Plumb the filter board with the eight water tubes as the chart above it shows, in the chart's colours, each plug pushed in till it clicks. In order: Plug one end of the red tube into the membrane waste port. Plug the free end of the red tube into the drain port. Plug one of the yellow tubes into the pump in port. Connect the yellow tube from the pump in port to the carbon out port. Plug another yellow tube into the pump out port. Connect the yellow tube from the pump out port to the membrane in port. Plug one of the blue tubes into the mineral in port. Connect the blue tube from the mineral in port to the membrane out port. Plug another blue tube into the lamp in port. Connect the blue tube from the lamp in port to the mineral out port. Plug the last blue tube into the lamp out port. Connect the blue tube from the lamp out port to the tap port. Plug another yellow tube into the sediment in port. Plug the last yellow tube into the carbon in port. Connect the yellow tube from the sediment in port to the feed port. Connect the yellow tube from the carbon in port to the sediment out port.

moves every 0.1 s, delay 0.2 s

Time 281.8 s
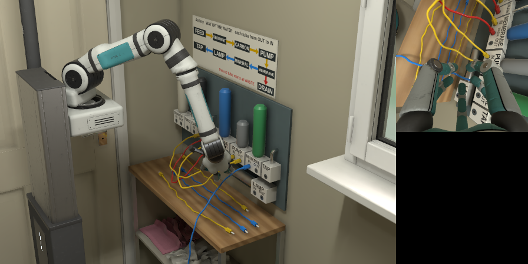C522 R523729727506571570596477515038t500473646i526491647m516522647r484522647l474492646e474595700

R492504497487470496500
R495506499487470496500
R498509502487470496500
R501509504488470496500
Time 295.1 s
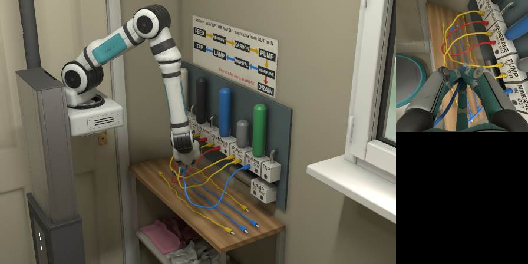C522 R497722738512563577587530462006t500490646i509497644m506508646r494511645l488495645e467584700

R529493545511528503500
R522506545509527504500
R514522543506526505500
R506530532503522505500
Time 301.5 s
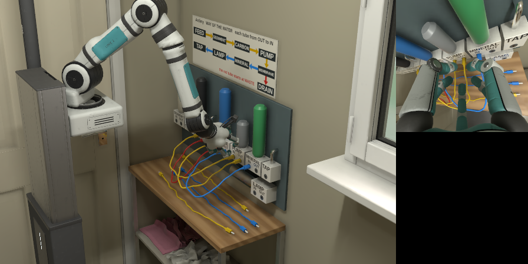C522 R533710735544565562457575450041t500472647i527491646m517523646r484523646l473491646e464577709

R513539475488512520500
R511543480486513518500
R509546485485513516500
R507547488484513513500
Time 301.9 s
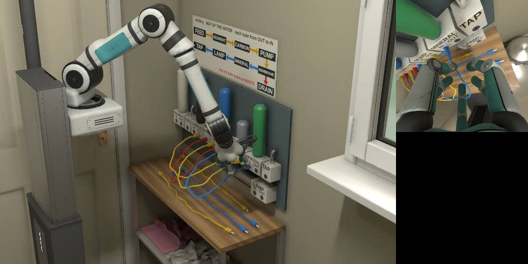C522 R540725720528584546428550452041t500472647i527491646m517523646r484523646l473491646e471586707

R505547490485514509500
R504547492486514506500
R502547494487514503500
R501546496488514501500
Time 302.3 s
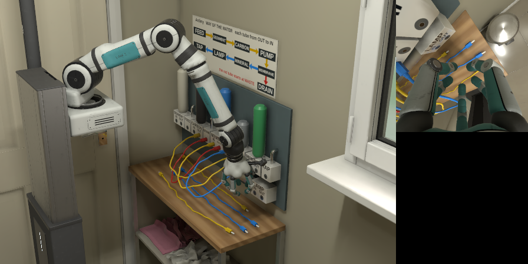C522 R544746713517596522412525460041t500472647i527491646m517523646r484523646l473491646e480599711

R500542497491512499500
R499535498494510498500
R498526500497507498500
R498518501498504498500
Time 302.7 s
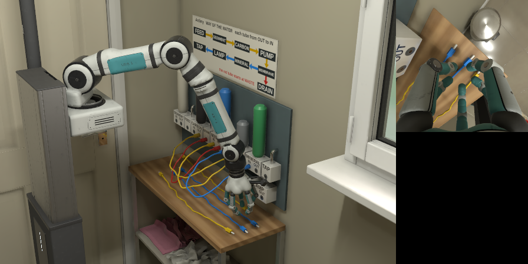C522 R546765709516599503405517474041t500472647i527491646m517523646r484523646l473491646e486615715

R498510500
R498505500
hold
hold
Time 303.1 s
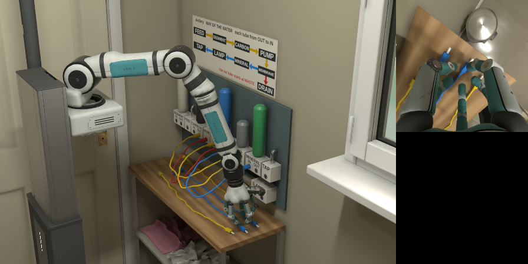C522 R546774709519598499404518480041t500472647i527491646m517523646r484523646l473491646e488622716

R499499500
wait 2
R500507497500501500500
R502514494501502500500
R501515495
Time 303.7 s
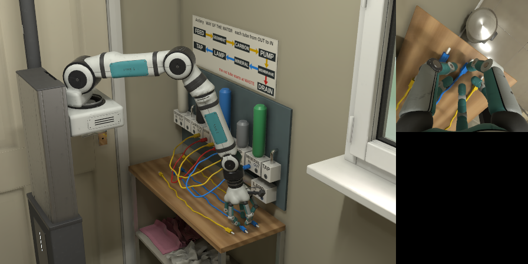C522 R546775709519598499404518480041t500472647i527491646m517523646r484523646l473491646e488623716

R500511498
R499508501
R499506501
hold
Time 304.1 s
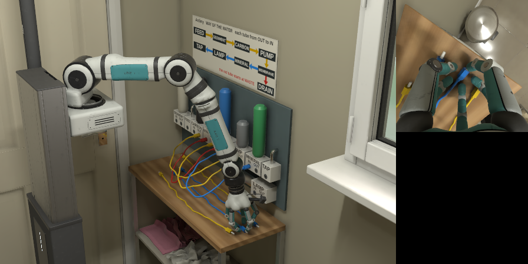C522 R547781707518598499403518482041t500472647i527491646m517523646r484523646l473491646e488629715

Ri500500501
Rr500500501
hold
hold
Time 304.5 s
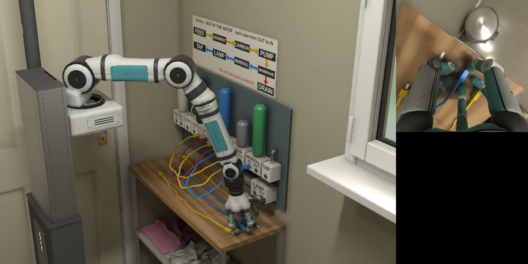C522 R547782707519598499403518482040t500472647i526491646m517523646r484522646l473491646e489630715

Rt500502500i499500501r500500501
Rt500505500i496501500m497497500r502497500l504502500
Rm495494500l507503500
Rt500505500i495502500m494493500r503496500l506502500
Rt500505500m498496500r503496500l504501500
Rt500505500i496501500m498497500l504501500
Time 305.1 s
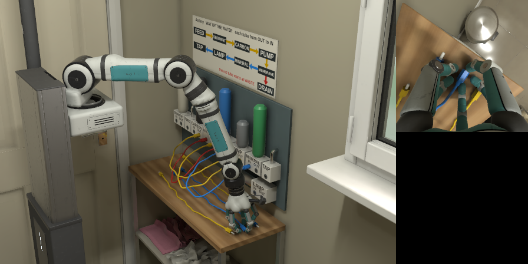C522 R547782707519598499403518482034t500476647i525492646m515521646r485520646l476492646e489630715

Rt500503500i495501500m499498500r500499500
Rr499500500
Ri494502500l500500499
Rt500503499i495501498m498497499r503496498l504501498
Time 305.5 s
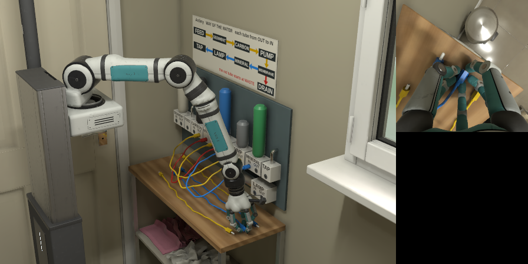C522 R547782707519598498403519482024t500481647i523493647m511515646r486518647l480494647e489630715

Rt500506497i490503495m495494496r507491495l510503495
Rt500509495i485504492m493490493r510487492l515505493
Rm493491494l514505493
Rm494492495l513506493
Rt500505497i485505492m493491494r509487492l515507491
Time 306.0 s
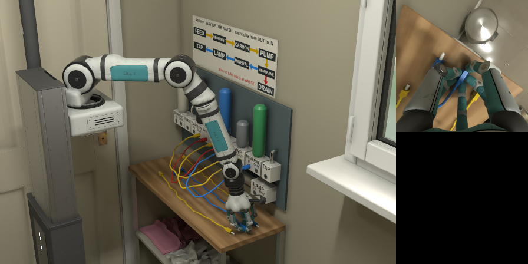C522 R547782707519598498403519482016t500487644i522493646m509512644r488516646l482493646e489630715

Rt500508495i481507489m490488490r512483488l520509487
R498501501t500517489i469510479m483478479r519473477l531513476
R498498501t500523483i462513470m479472469r523467466l538515465
R498495501m479471468r523467466l537516466
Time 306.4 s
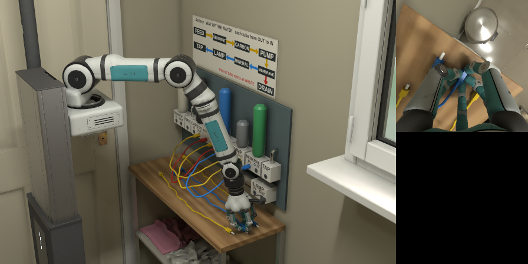C522 R547782707519598498403519482013t500489643i520493645m508511644r489515646l483493646e489630715

R498492501i469512475m479470467r523466465l534517467
R499485500t500517487i475510481m484470471r517466469l528516474
R499478500t500511493i484507488m489475480r511469476l522512482
R498469500t500510494i486507490m490476481r510469478l520512483
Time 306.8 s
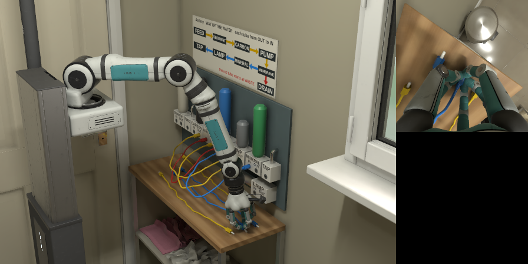C522 R547780707519598499403518482010t500492640i511496642m504513643r494517645l490493642e488628715

R497461500m489475480
R497451500t500512492i484508488m488474477r511467475l522513481
R496443501t500515489i481510484m486471473r513465470l526514477
R494439501t500517487i478511481m484468469r514462466l529516473
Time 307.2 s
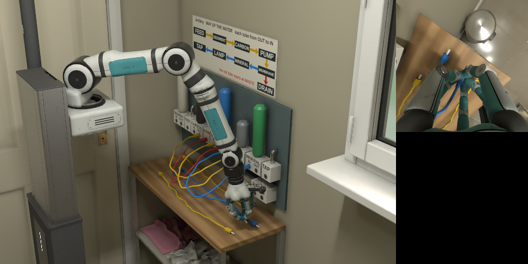C522 R546765707519598499403519482011t500492641i512496642m505512643r494517645l490492642e485612715

R494439501t500518486i476512479m484467466r515461463l530516471
R494439501500500501500l530517470
R495438500i477513480r514460463
R495438500
